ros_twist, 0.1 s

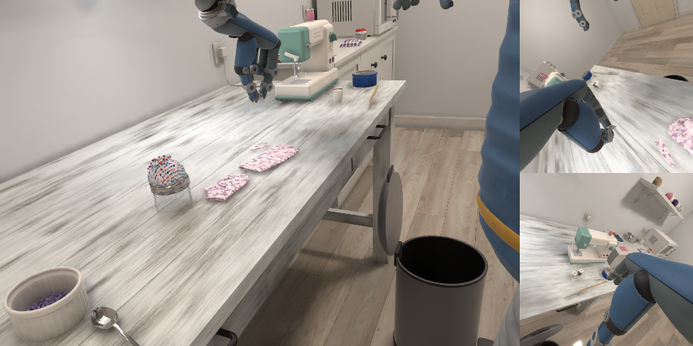R 793 -224 1051, 0 0 -100, 100 0 0, 154, tips 26 -17 196, 37 167 198, 7 168 200, -22 168 194. L 846 230 876, 14 5 -99, -39 92 0, 0, tips 28 -62 195, 31 -88 197, 11 -72 101, -18 -68 90. Camera -201 527 1113, 89 -24 -40, -30 -95 -10

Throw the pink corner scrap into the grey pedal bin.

right_twist: {linear: {x: 0.000, y: 0.000, z: 0.000}, angular: {x: 0.00, y: 0.00, z: 0.00}}
right_gripper: {position: 0.154}
right_thumb: {thumb_x: 0.000, thumb_y: 0.000, thumb_z: 0.000}
right_index: {index_x: 0.000, index_y: 0.000, index_z: 0.000}
right_middle: {middle_x: 0.000, middle_y: 0.000, middle_z: 0.000}
right_ring: {ring_x: 0.000, ring_y: 0.000, ring_z: 0.000}
left_twist: {linear: {x: 0.000, y: 0.000, z: 0.000}, angular: {x: 0.00, y: 0.00, z: 0.00}}
left_gripper: {position: 0.000}
left_thumb: {thumb_x: 0.000, thumb_y: 0.000, thumb_z: 0.000}
left_index: {index_x: 0.000, index_y: 0.000, index_z: 0.000}
left_middle: {middle_x: 0.000, middle_y: 0.000, middle_z: 0.000}
left_ring: {ring_x: 0.000, ring_y: 0.000, ring_z: 0.000}
